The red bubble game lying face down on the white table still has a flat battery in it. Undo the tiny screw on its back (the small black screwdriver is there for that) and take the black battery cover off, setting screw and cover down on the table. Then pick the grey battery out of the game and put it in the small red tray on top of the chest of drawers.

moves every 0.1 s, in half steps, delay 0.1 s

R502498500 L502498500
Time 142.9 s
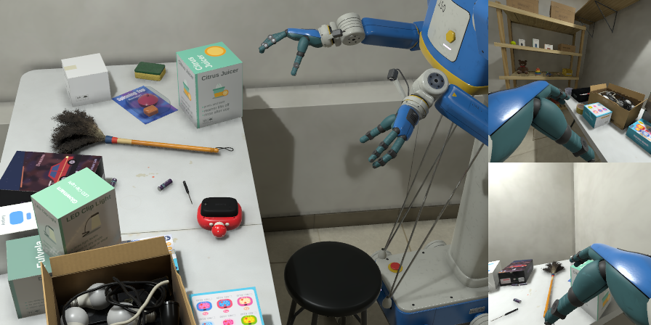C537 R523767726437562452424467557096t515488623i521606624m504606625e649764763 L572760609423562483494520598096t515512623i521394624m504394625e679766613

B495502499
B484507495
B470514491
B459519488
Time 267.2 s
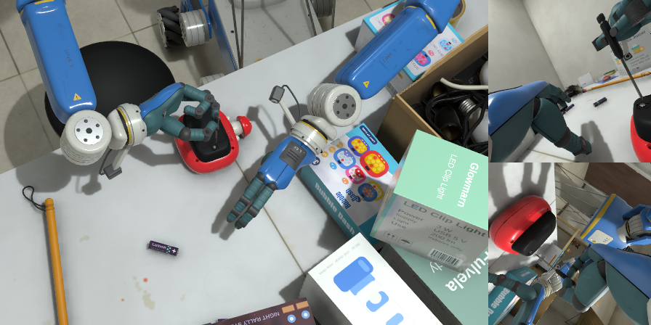C563 R510786412595518475524504597000t518536607i519554608m507545562e436751474 L520810387446576463529558576085t515503624i521403625m504403625e609772483

R505494509497592497500t500503499i501495497
R507496508497592497500i501496497m500499502
R506500507499586497500
R504502506500570500500
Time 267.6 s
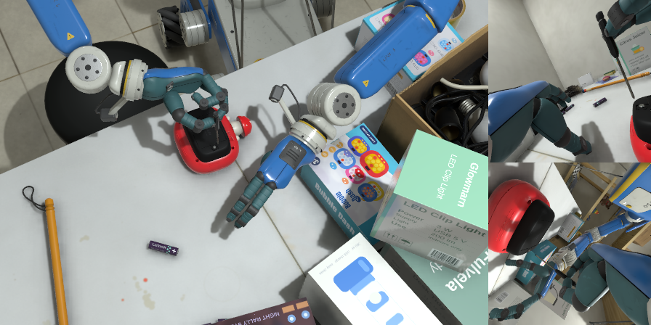C563 R509785411564515424576504565000t518536607i519554608m507545563e423738494 L520810387446576463529558576085t515503624i521403625m504403625e609772483

R506502507500560500500m500500501
R505500504501556498500
R504498506501556498500
R503498503500556500500m500500501e564700577
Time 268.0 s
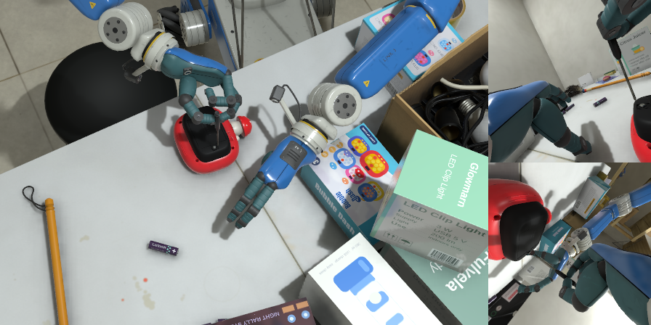C563 R509786411524516404597503525000t518536607i519554608m507544565e420753508 L520810387446576463529558576085t515503624i521403625m504403625e609772483

R504498502498558499500e592684559
R502496501498554499500
R504496502499546497500
R504498502501530498500
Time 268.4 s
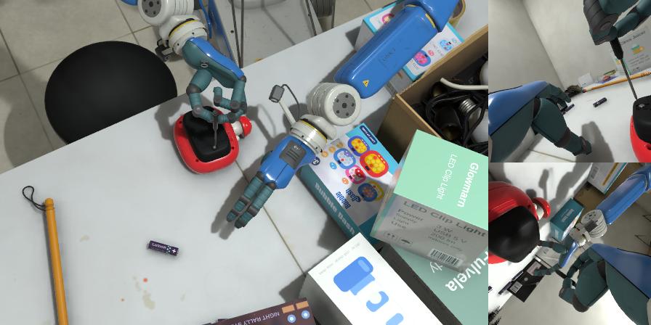C563 R508786411486515402599502487000t518536607i519554608m507544566e436789521 L520810387446576463529558576085t515503624i521403625m504403625e608772483

R504498502500516500500
hold
hold
hold
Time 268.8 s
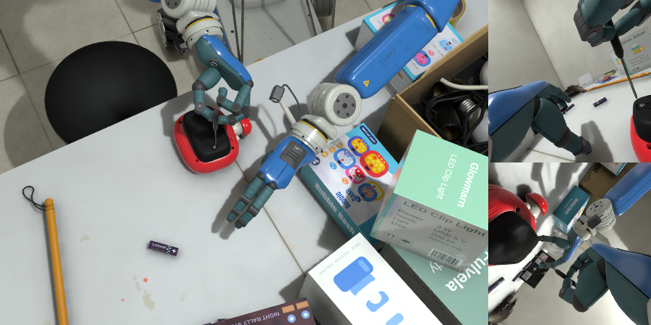C563 R507786411472515405596502472000t518536607i519554608m507544566e446799522 L520810387446576463529558576085t515503624i521403625m504403625e608772483

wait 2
R500502504
R500506504
R500508504
R503506503
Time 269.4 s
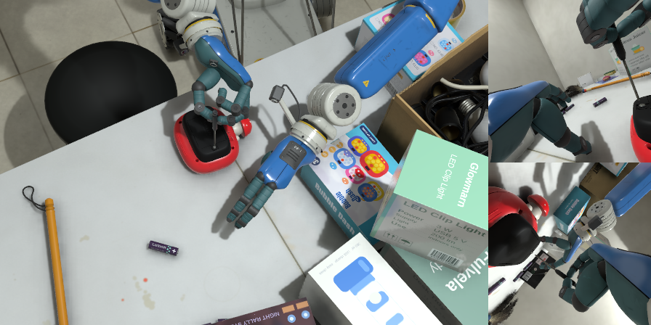C563 R507787411473515405596502472000t518536607i519554608m507544566e446799523 L520810387446576463529558576085t515503624i521403625m504403625e608772483

R503502503
hold
hold
hold
hold
